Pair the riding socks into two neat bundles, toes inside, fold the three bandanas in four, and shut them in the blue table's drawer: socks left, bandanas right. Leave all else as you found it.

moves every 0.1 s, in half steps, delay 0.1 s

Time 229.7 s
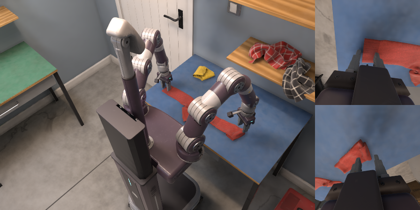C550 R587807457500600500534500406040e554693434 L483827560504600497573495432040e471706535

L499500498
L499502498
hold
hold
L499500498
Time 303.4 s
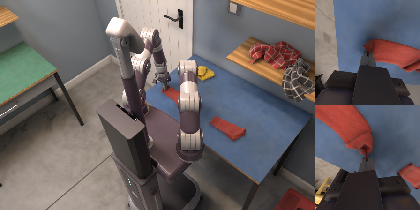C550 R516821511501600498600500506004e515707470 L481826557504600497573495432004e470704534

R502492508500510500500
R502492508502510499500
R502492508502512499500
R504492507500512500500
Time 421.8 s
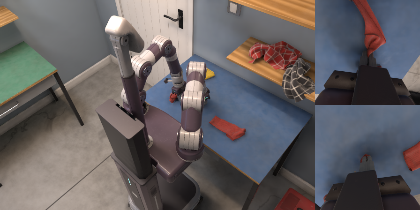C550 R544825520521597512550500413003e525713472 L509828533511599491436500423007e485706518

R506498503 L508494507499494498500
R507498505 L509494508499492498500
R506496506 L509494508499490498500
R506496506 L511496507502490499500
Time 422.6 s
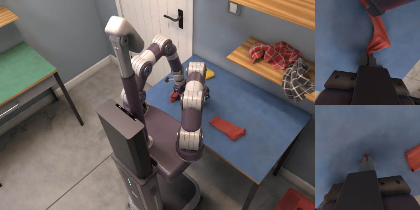C550 R544825522521597512550500413003e525714473 L512827536514599491447499415007e485707519

L512494516501484497500
R507498505 L513494518501484497500
L513494518501484497500
R506498503 L513494518502484496500
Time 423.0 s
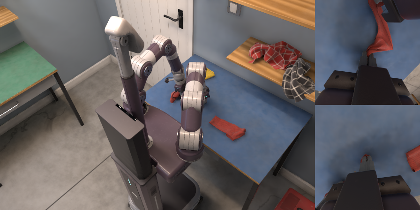C550 R544825522521597512550500413003e525714474 L513827537515598491456498410007e486708520

R506498503 L514494520502482496500
L515494521502482496500
R507498505 L516494523501482495500
L515492526504482495500
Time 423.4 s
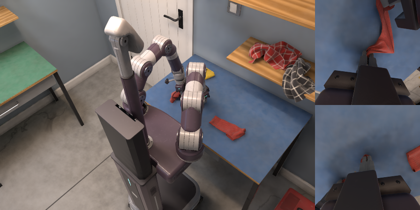C550 R543825523521597512550500413003e525715474 L514827538517598491466497406008e485709521

L515490526504484495500
L514490524
R504500500 L500500500501504502500
hold
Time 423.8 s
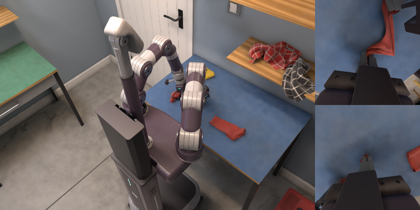C550 R543825523521597512550500413003e525715474 L514828538518598491471496404008e486709521

hold
hold
hold
hold
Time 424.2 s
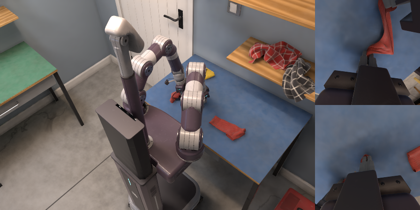C550 R543825523521597512550500413003e524715474 L513828538516598489468495405007e486709521

R517498506
R527498510 L508492509
R530496512 L508490509
R533494513 L508490509
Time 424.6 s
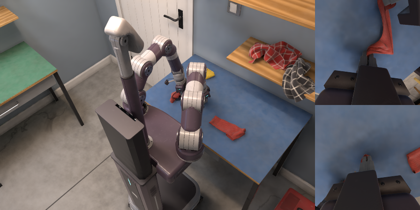C550 R545826524520597512550500413003e526715474 L513828537517598490469495405007e486709521

R536496514 L509490511
R537496516 L509490511
R532496516503500494500
hold
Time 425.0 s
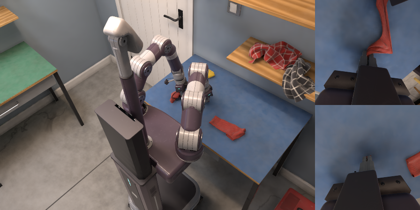C550 R549825525519597512550500413003e529717475 L513827537517598490469495405007e485708520

hold
hold
R526496508 L510494513
R529496511 L511494515
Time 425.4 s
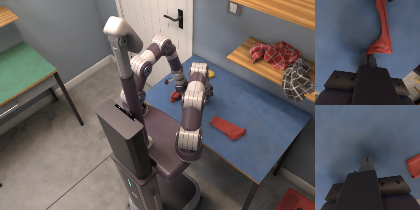C550 R549825525519597512550500413003e529717475 L513827537517598490469495405007e486708520

R530496512 L512496516
R533494513 L513494518
R536494514 L511494519
R536496514 L511494519
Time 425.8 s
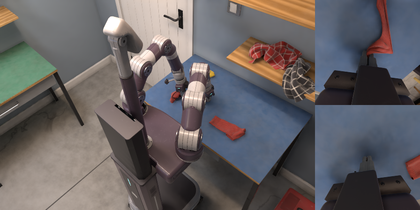C550 R551825526519598511550500413003e530718475 L513827538516598489468495405007e486708521

R531496514 L513494518
hold
hold
hold
R530496512 L515494521
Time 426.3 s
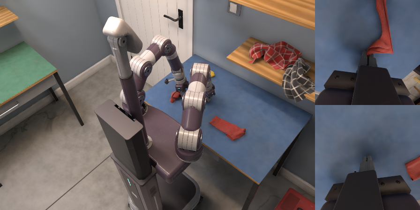C550 R552825527518598511550500413003e531718475 L513827538516598489468495405007e486709521

R531496514 L515494526
R532494516 L516494528
R533494518 L519492528
R535496517 L520492530
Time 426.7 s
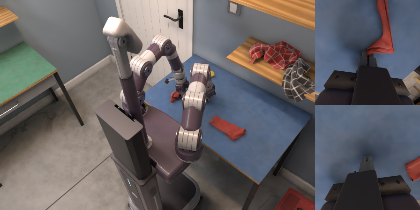C550 R552825527518598511550500413003e531719475 L514827539516598489468494405008e486709522

R535496517 L518492531
hold
hold
hold
L516490528
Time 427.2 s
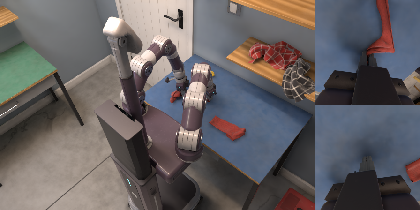C550 R553825528518598511550500413003e532719476 L514827540516598488468494406008e486710522

R529496513 L519490533
L520492535
R529496513 L520490535
L520490535
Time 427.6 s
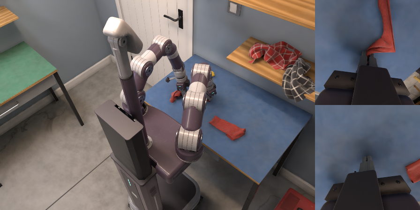C550 R554825528519598511550500413003e532720476 L515827542515598488467493406009e486711523

R526494513 L518490536
hold
hold
hold
L518490531
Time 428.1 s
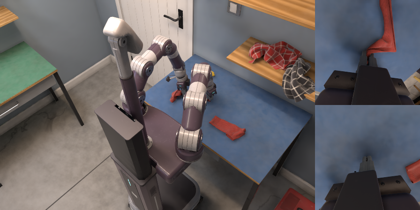C550 R554825528519598511550500413003e532720476 L515827543515598487467493406009e486711524

L520490535
L519490537
L519488537
R523496512 L519488537509494495500
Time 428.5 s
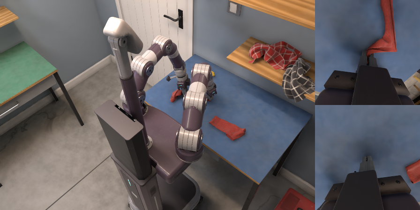C550 R554825529519597511550500413003e532720476 L516827544515598487467493406009e487712524

L519488537
R522498510 L518490536
hold
L517488534509494495495
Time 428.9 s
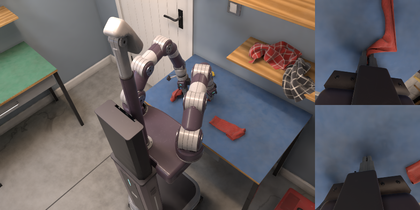C550 R555825529519597512550500413003e532720476 L516828545515598487467493406009e487712525

hold
hold
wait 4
R510496501 L513488527510488494500
R500498493501500495500 L512488521512484493500
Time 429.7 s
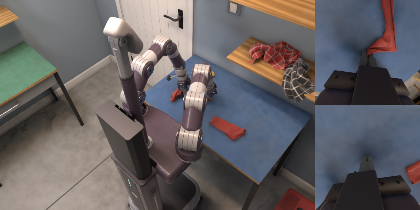C550 R555825529520597512550500413003e531719476 L516827545516598487467493406007e486712525

R489498485 L510486517515482494500
R480500477499500498500 L507488512515480494500
R472500472 L504490507514478492500
R468500468497500499500 L501490506513478495500
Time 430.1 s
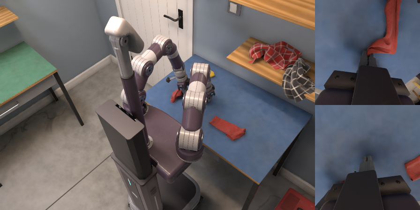C550 R550825524520597512550500413002e528716474 L516827543519598494477498403007e485709521

R464500466495500503500 L497490506510480497500
R463500464495500507500 L497492506508484498500
R462502462494500510500 L497492506506486499500
R463504464493500511500 L497494506505486501500
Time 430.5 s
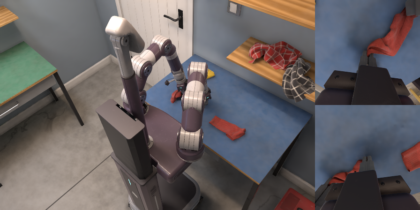C550 R543826517517598509550499413002e525712472 L515827542521598500488502401006e484707519

R466504465493500511500 L497494506504486502500
R469504470494500510500 L499494505503488501500
R475502477497500506500 L500494507
R483502482498500504500 L501494509504494500500
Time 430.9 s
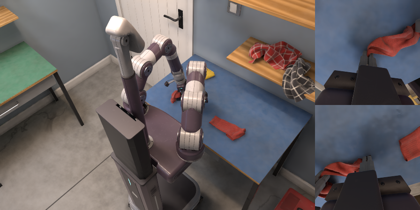C550 R536827510510599505550499413002e524710471 L514827542519598502495502400006e485707519

R491500489
R497500495499500503500 L502494508503496498500
hold
hold
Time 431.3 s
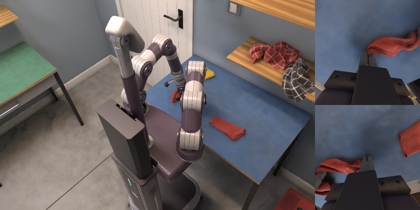C550 R535827509508600504550500413002e524710471 L513827542519598502497503400006e485706519

B499500500
B490500500
B475500499
B461500499
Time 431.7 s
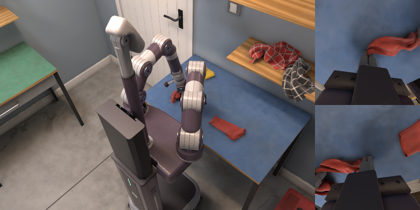C550 R534827508508600504550500413002e523710470 L513827541518598502497503400006e484706518

B454500499
R497496495 B456500499
B466500499
B482499500
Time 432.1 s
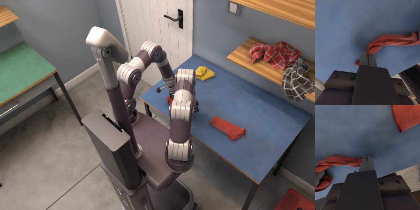C550 R519826493509599505549500413002e508710454 L498825527520598504497505400006e469706503

hold
hold
hold
hold
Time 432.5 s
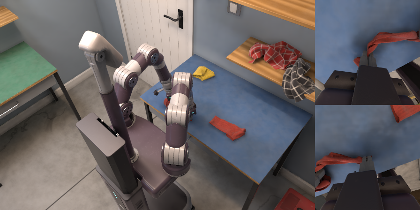C550 R518827492508600504549500413002e507710454 L498826526519598503497504400006e468706502

hold
hold
hold
hold
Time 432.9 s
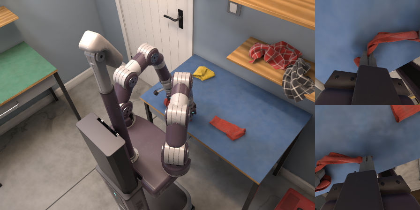C550 R518827492509600504549500413002e507710453 L497826526519598504497504400006e468706502

hold
hold
B499500500
B497500500
B495500500
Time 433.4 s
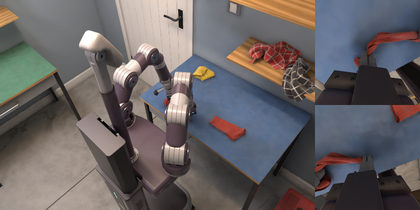C550 R518827492508600504549500413002e507710453 L497826526519598503497504400006e468706501

B493500500
B491500500
B489500500
B487500500
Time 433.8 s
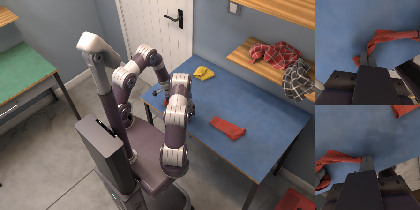C550 R515827489508600505549500413002e504710450 L495826523519598504497504400006e465706499

B486500500
B485500500
B485500500
B485500500
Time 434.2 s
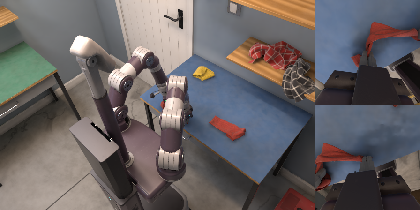C550 R511827486509599505549500413003e499710446 L490826519519598504497504400006e461706494

B484500500
B485500500
B486499500
B487499501
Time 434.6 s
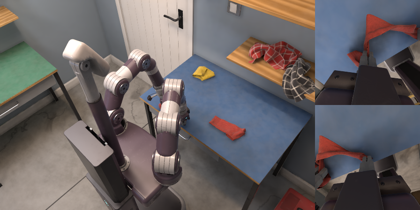C550 R507826483509599507549502413003e495709441 L487826515520598504497504400006e456706489

B488500501
B490500500
B492500500
R492502466 B494500500
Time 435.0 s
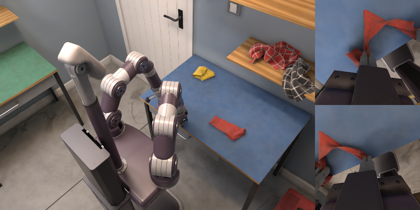C550 R504826481509599509549503413003e492709438 L484826513520598504498505400006e453706486

hold
hold
hold
hold
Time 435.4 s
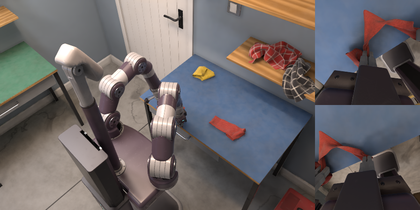C550 R503826480509599509549503413003e491709437 L484826512520598504498505400006e452706485

hold
R497494495502500499500 L496496493502500499500
hold
B497500500
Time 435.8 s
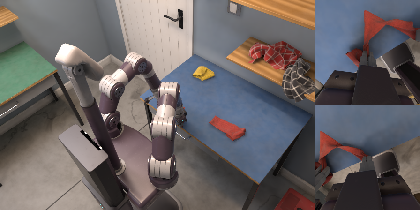C550 R504826482510599512549506413003e491709437 L485826512521598505498506400006e452707485

R495502480 B494500500
B492500500
B490500500
B487500500
